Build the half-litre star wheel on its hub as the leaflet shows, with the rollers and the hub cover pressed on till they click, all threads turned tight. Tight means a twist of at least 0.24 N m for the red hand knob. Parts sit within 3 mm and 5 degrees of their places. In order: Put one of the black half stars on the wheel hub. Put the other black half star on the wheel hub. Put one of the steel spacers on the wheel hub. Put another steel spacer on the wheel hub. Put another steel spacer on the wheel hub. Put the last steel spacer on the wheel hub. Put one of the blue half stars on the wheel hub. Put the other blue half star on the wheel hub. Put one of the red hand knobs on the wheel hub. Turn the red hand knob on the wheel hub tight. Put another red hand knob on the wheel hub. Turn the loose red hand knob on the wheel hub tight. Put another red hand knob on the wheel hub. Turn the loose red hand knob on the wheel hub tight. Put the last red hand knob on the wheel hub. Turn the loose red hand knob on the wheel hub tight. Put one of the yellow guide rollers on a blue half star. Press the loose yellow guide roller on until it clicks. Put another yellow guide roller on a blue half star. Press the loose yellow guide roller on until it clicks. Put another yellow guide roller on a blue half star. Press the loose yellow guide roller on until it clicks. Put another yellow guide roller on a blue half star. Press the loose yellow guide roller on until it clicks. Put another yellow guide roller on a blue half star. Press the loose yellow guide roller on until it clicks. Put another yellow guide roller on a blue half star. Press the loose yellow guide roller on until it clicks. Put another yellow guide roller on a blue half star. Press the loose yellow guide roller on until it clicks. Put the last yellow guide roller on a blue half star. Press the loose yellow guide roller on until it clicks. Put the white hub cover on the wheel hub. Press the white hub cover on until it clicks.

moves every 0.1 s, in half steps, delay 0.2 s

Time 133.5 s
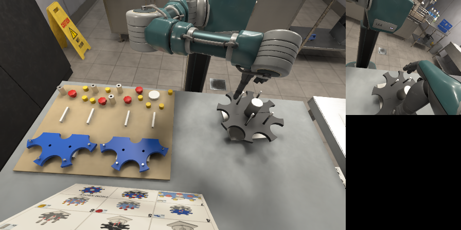C554 R561593351496599511556493582096t515488623i524606624m506607625r490540566l479539560e486559366

R501454503e500458500
R501456503e500460500
R501458503e500462500
R503462503e501464498
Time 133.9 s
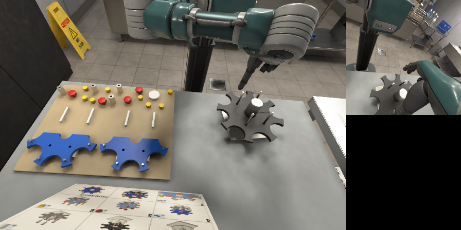C554 R561582351496599511556493582096t515488623i524606624m506607625r490540566l479539560e486549366

R503460503e501460498
R501454503e500454500
R501454503e500456500
R501456503e500458500
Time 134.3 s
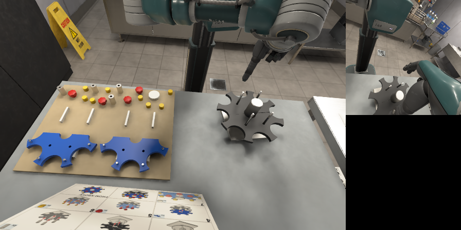C554 R561574351496599511556493582096t515488623i524606624m506607625r490540566l479539560e486541365

R503458503e501460498
R503456503e500458500
R503456503e500458500
R501454503e500458500
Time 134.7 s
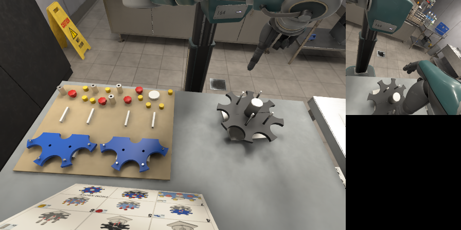C554 R561565351496599511556493582096t515488623i524606624m506607625r490540566l479539560e486531366

R501458503e500460500
R501462503e500462500
R503466503e500466500
R503474503e499470497
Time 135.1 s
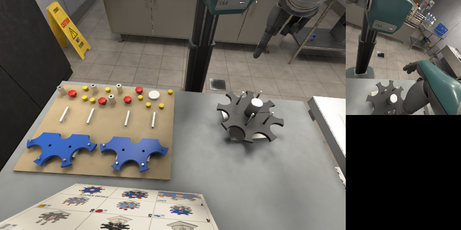C554 R561556351496599511556493582096t515488623i524606624m506607625r490540566l479539560e486522366

R502488505e498480499
R501496503e498496499
Re500504500
hold
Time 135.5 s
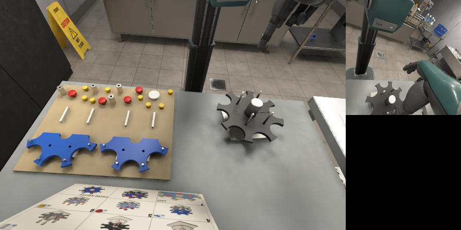C554 R561552351496599511556493582096t515488623i524606624m506607625r490540566l479539560e486516366

hold
hold
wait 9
R496492505t500508501i500494501m500498500
R484488507t500513501i500488501m500492500
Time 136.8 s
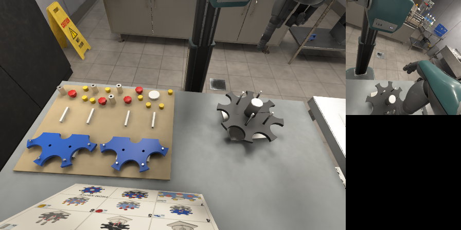C554 R561552351496599511556493582096t515488623i524606624m506607625r490540566l479539560e486516366

R461502513498502499500t500517501i500485501m500488500
R438524517498504499500t500515500i500487500m500488500
R413546520498504499500t500514500i500487500m500488500e417528539
R397560523498504499500t499512500i500488500m501488500e408530550
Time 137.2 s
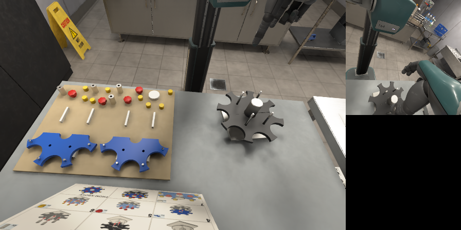C554 R553553353496599511557494582072t516505624i523590625m506595625r490540566l479539560e478518369

R389568526498506499500t500505500i500494500m501488500e404536561
R389570526498506499500t500503500i500495500m500489500e407540569
R392572525496506499500t500503500i500496500m500495500
R392572525t500499500i500499500m499500500
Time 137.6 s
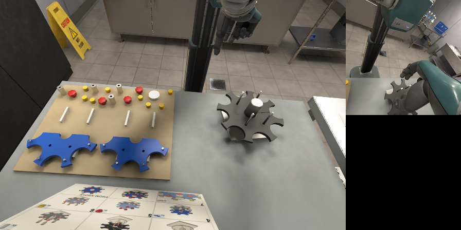C554 R533564357497600509560494580051t515515624i523580625m507582625r490540566l479539560e463523377

R392572525497504501500t501512499i500494500m500495499r500500499l500500498
R392572525497506501500t500501500i500499500m500497500r501500500l501500500
R390574524496506500500t500510499i500494499m500494499r500500499l501500499
R390574524496504500500t499496500i500502500m500501500r500500501l500500501
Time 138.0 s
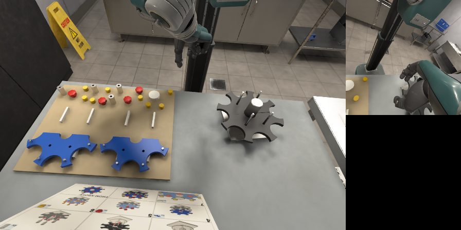C554 R510580361498600507563495578040t516521624i523575625m506577625r490540566l478539559e447531393

R392574525497504501500
R392574525498506499500t500494501m500502501
R392574525496506499500
R392574525496504500500
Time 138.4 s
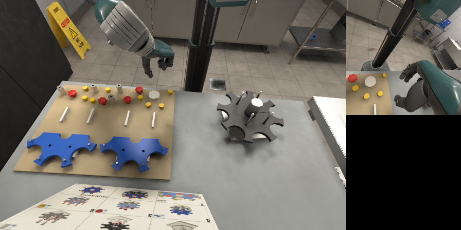C554 R484597367499600505566497575042t515518624i523576625m506576625r490540566l478539560e436537413

R392576525497504501500
R393576523497504501500
R394576524496506500500
R396578524496506500500
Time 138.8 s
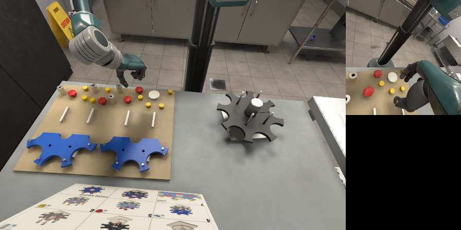C554 R464611371500600503568498573044t515517625i523576625m506576626r490540566l478539560e434537421

R408574522496504500500
R425566516497502501500
R455550511497502501500
R479536505
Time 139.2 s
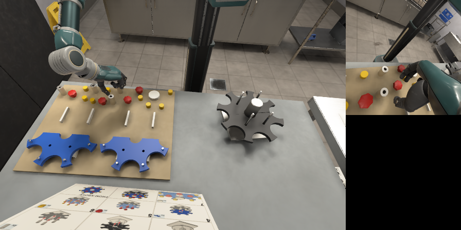C554 R443627375500600501571499571044t515517625i523576625m506576626r490540566l478539560e433538424

R494518504
hold
hold
hold
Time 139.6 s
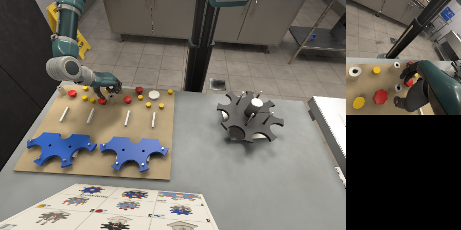C554 R438634376500600500571500570044t515517625i523576625m506576626r490540566l478539560e434540421

hold
R504498501
R506498502
hold
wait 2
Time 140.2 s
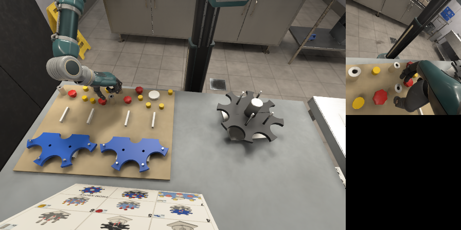C554 R439634376500600500571500570044t515517625i523576625m506576626r490540566l478539560e434540421

R502510505t500506500i500495500m500495500
R502522507
R502526505t500506500i500495500m500495500
R503520503t500505500i500495500m500494500
R503510503t500504500i500495500m500495500
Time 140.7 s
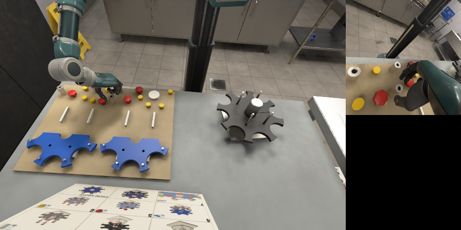C554 R439636377500600500571500570036t515521625i523572625m506572626r490540566l478539560e434540420

Rt500505500i500495500m500494500
Rt500505500i500495500m500494500
Rt500505500i500495500m500494500
Rt500499500i500495500m500494500
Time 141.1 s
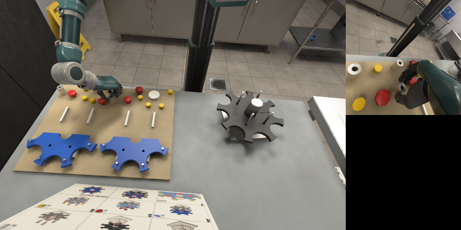C554 R439639377500600500571500570025t515526625i523566625m506566626r490540566l478539560e434541419

Ri500495500m500494500
Rt500506498i500498499m500498498r500500499l501500499
Rt501517495i499497498m500497497r500500497l501501498
Rt502524492i499494497m500494496l501500497
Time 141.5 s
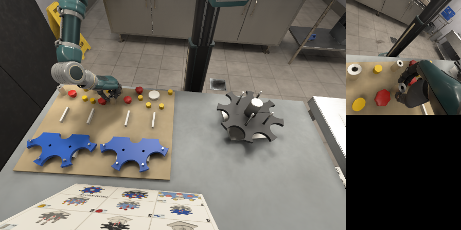C554 R439639377500600500571500570019t515527625i524561626m506560626r490540566l478539560e434541419

R501496503t502522493i499491497m500491496r500500497l501500497
R503482503t501519494r500500497l501500497
R506466502m499490496r500500497
R525448501500496500500i498490497r500500497l500500498
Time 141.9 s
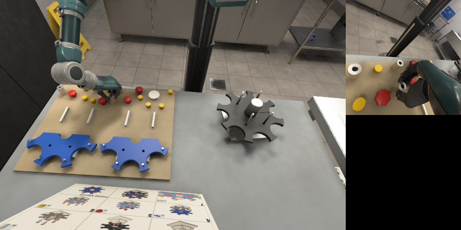C554 R439639377500600500571500570015t516532624i524563625m507561625r490540563l479539557e434541419

R550436498500492500500t502518494r500500497l500500498
R588436495500484500500
R617444491500480500500r500501497l500501498
R635452490500476500500
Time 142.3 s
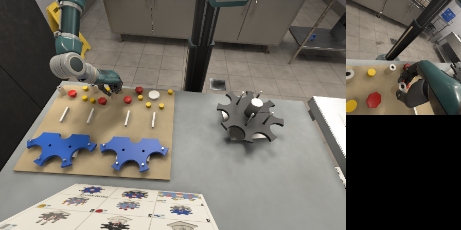C554 R445628376500600500569500573015t516532624i524562625m506560625r490540559l479539554e433538424

R639458489500476500500
R639462489500476500500r499501499l500501499
R641464490500476500500
R641464490500476500500e531508420
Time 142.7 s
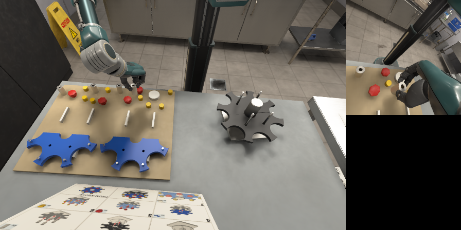C554 R469619374500600500557501582015t516531624i524562625m506560625r491541557l479540552e434539420

R641466490500476500500r500502499l500501499e545506406
R641466490500476500500e556504399
R642468493501476498500
R641468490501476498500
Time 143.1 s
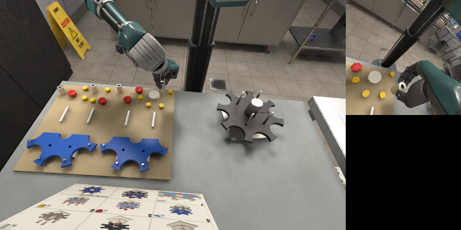C554 R502612371499600500540501592015t516532624i524562625m506560625r490542556l478542551e444541397

R641470490501476498500
R643470491500476500500e606502402
R642472493500476500500e615500412
R643472491498476499500e624498421
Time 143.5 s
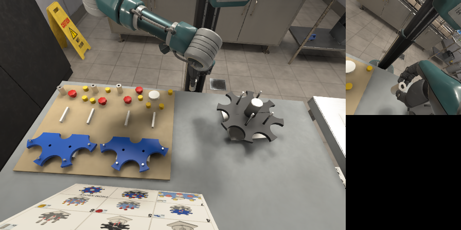C554 R527606368500600500525500597014t516532624i524562625m506560625r490543556l478542551e457543381

R640476492499476497500e633498433
R625484492498478499500t501518494i497489496m500491496e624500449
R603492495500482500500e607502466
R565506497500490500500e571508482
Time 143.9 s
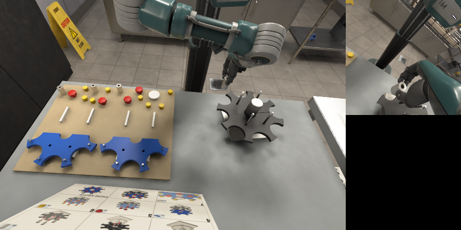C554 R560601365500600500506500600014t516531624i524562625m506560625r490543556l478542551e490542362

R534514500499494497500e537510493
R510514502499498497500e511506498
Re504504500
hold
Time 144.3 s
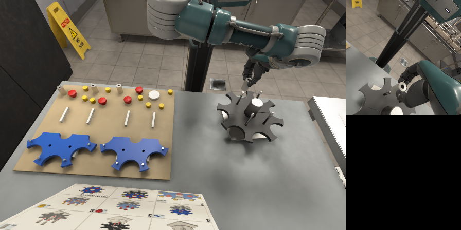C554 R572602364500600500499500600015t516531624i523562625m506560625r490543556l478542551e500544359

R503498503
R503500503
R503504503502500501500
R503508503504500501500
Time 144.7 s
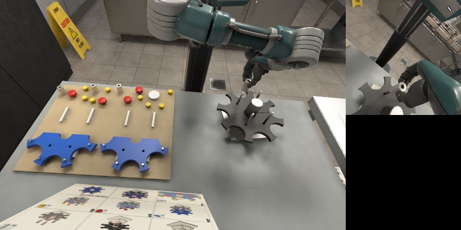C554 R572603364500600500499500600015t516531624i523562625m506560625r490543556l478542551e500544359

R503510503
R503510503
R503510503
R501508503
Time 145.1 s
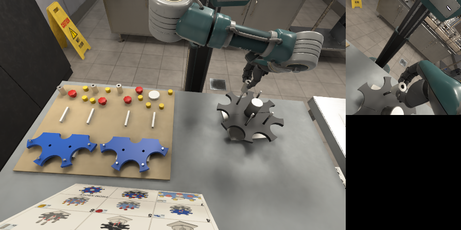C554 R572604364500600502499498600015t516531624i523562625m506560625r490543556l478542551e501545359

R501508503
R501510503
R503512503
R503510503t500518494
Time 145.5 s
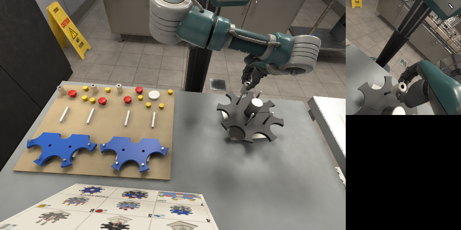C554 R572606365500600502499498600015t516531624i523562625m506560625r490543556l478542551e501546360

R501510503
R501510503
R501508503
R501506503
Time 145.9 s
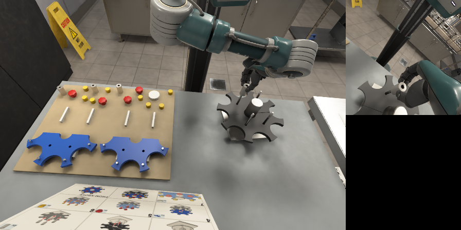C554 R572609365500600502499498600015t515531624i523562625m506560625r490543556l478542551e501548360

R501504503
hold
hold
hold
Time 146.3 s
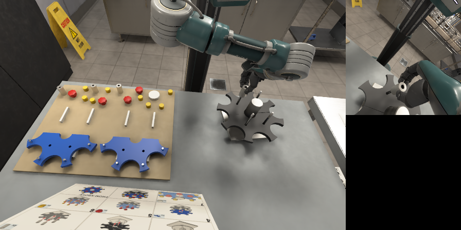C554 R572611365500600502499498600015t515531624i523562625m506560625r490543556l478542551e501549360

R501512503
R503524503
R503536503e506512500
R502538501
R502536501
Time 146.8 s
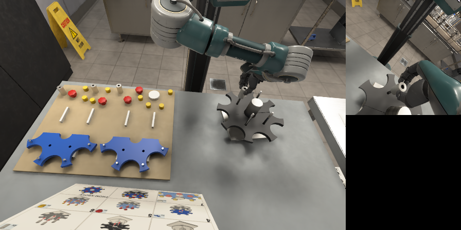C554 R572613365500600502499498600015t515531624i523562625m506560625r490543556l478542551e502550360

R501530503
R501522503
R501516503
R503510503
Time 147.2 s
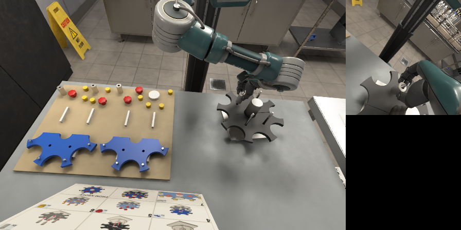C554 R572621365500600502499498600015t515531624i523562625m506560625r490543556l478542551e503553360

R503508503
hold
hold
hold
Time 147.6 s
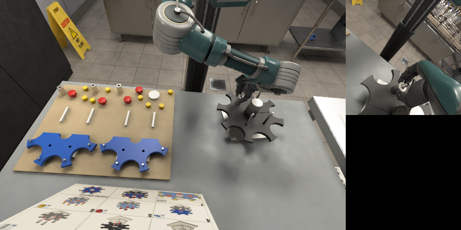C554 R572624365500600502499498600015t515531624i523562625m506560625r490543556l478542551e503555361

Rt500509497i499495498m500496498
R501498503t500501500i500499500m500499500
R501496503t500499500i500501500m500501500
R501494503t500499500i500502500m500502500
R501482503t500499500i500502500m500502500
R499466502t500498500i500503500m500503500
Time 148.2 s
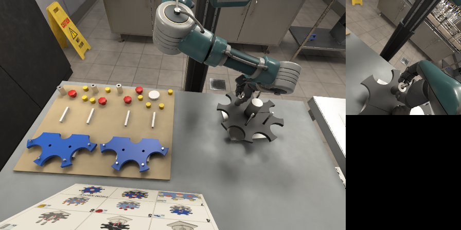C554 R572623365500600502499498600019t515528624i523563625m506562625r490543556l478542551e503555361

R494452504t500492500i500508500m500510500r500499504l500499503
R480448507t500489500i500511500m500513500e472472500
R447464514500504500500r500498507l501498506e443476508
R412486522500506500500t500496500l500499503e410484521
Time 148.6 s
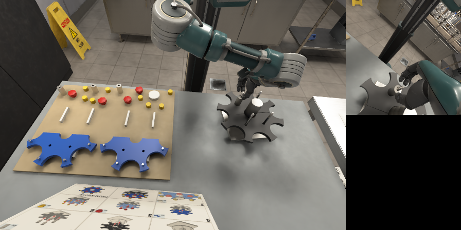C554 R571616365500600502499498600030t515524624i523569625m506568625r490542558l478541552e502552360

R382504529500508500500r500501503l500500503e385490537
R366510532500508500500r500500502l500500502e375492553
R361514532500508500500r500500502e373494567
R360516534500508500500e379494580
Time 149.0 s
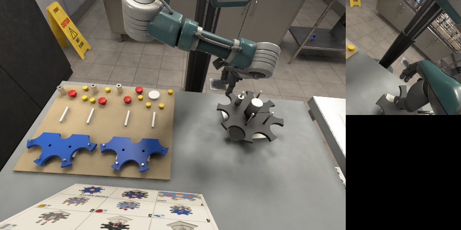C554 R552614369500600501503499600043t515518624i523576625m506576625r490542563l478540557e484548365

R362518535499508502500r500499501l501500501e386490589
R362518535501508503500r500499501e396488597
R361518532501508503500e407484603
R361518532500508500500l500499501e417480610
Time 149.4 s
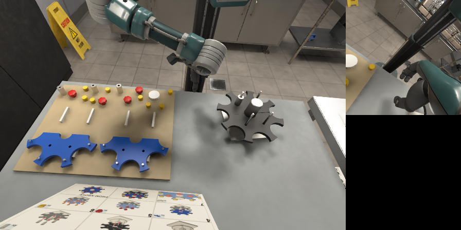C554 R522617376500600500509500600043t515518624i523576625m506576625r490541565l479540558e458546381

R361520532500508500500e429480612
R360520534499508502500e443480609
R360520534499508502500
R363520533499508502500
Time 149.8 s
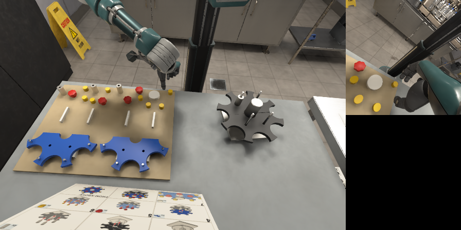C554 R493621383501600501515499599043t515518624i523576625m506576625r490540566l479539560e441543403

R363522533499508502500
R364526531499508502500
R375528531499508502500
R394530526499506502500
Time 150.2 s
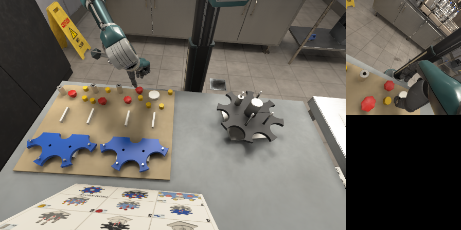C554 R464625389500600500521500598043t515518624i523576625m506576625r490540566l479539560e433538424

R432530517
R467528509499502502500
R490516503
R499506502
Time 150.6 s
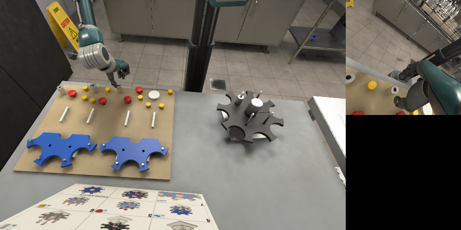C554 R444632394500600500524500597043t515518624i523576625m506576625r490540566l479539560e431536431

hold
hold
R504510501t500503500i500498500m500497500
R506522500t500505500i500496500m500495500
R504526500t500505500i500496500m500495500
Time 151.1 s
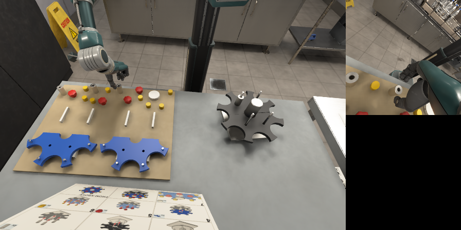C554 R444633394500600500525500597043t515518624i523576625m506576625r490540566l479539560e432536431

R503522499t500504500i500496500m500495500
R502512501t500504500i500496500m500495500
Rt500504500i500496500m500495500
Rt500504500i500496500m500495500
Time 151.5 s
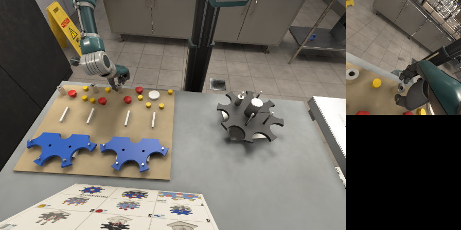C554 R444638393500600500525500597033t515523624i523571625m506570625r490540566l479539560e432538427

Rt500504500i500496500m500495500
Rt500504500i500496500m500495500
Rt500505500i500496500m500495500
Rt499500500i500496500m500495500
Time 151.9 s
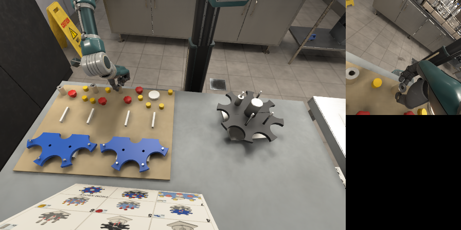C554 R444639393500600500525500597023t515527624i523566625m506564625r490540566l479539560e432538427

Rt500499500i500496500m500500499
Rt500503499i501500500m500498499
R501498503t501512497i500498499m500496498r500500499l500500499
R504486501t502519495i499495498m500492497r500500497l501500497
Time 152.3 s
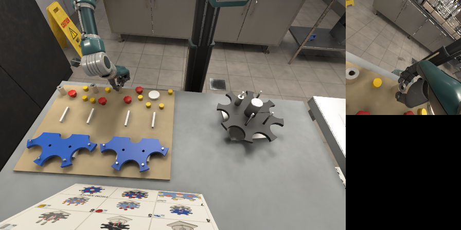C554 R444639393500600500525500597019t515527625i523562625m506560626r490540566l479539560e432538427

R508472501500502500500t501513497i499496499m500494498
R529460492500508500500t501512496i499494498m499493497r500500497l501501497
R555456480500514500500t501513496i499493498m499492497r500500497l501501497
R586456467500520500500t501515495i498492497m499491496r500500497
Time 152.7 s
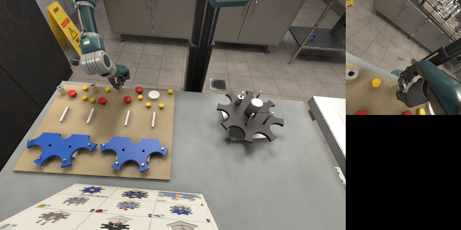C554 R444636393500600500525500597015t516531624i524563625m507561625r490540564l479539557e432537428

R607458455500528500500t501517495i498491497m500491496r500500497l500500498
R619460452500532500500t501519494i498490497m500490496r500500497l500500498
R624462451501532498500l500500498
R623462453501532498500r500501498l500501498
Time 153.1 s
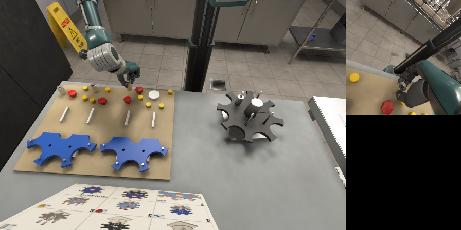C554 R460628387499600500539501592015t516531624i523563625m506560625r490540560l479540554e432537426

R623462453500534500500e518508443
R626464452500534500500e519502439
R626466452498534499500r499501499l500501499
R624466451498534499500
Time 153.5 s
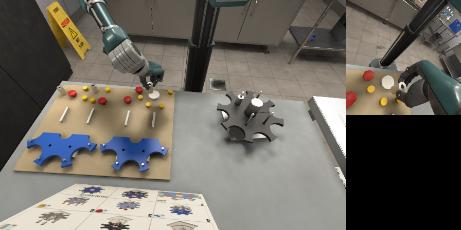C554 R485620376499600500559500581015t516531624i524562625m506560625r491540558l479541552e435540415

R624466451498534499500
R626466452499534497500r500502499
R626466452499534497500
R626466450500534500500e551496428
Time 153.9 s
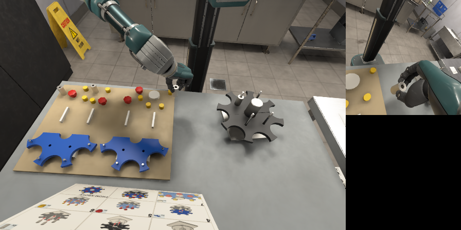C554 R511614366499600500576501564015t516531624i524562625m506560625r490541557l478542551e442541401

R626468450500534500500e558490426
R626468450498534499500
R624470451498534499500
R624470449498534499500
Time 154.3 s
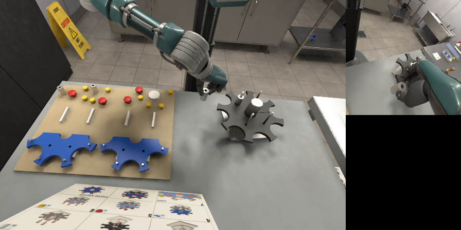C554 R536607355499600501590500544015t516531624i524562625m506560625r490543556l478542551e453541386

R621476452498532499500e579486440
R606484457496528499500e578484448
R586492465496524499500
R555504478498516499500
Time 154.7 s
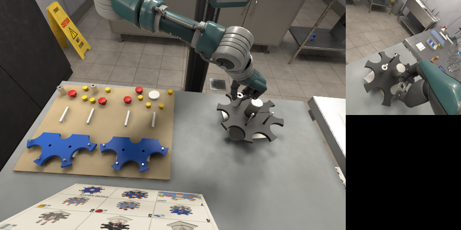C554 R562602345500600502597500522015t516531624i524562625m506560625r490543556l478542551e469539372

R528514489498508499500
R508514497498504499500
hold
R501500503
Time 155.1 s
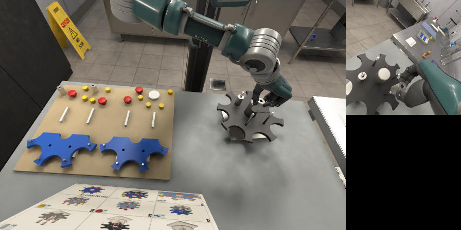C554 R575602339500600501599500511015t516531624i524562625m506560625r490543556l478542551e479538366

hold
hold
R502506501
R501512498499500497500
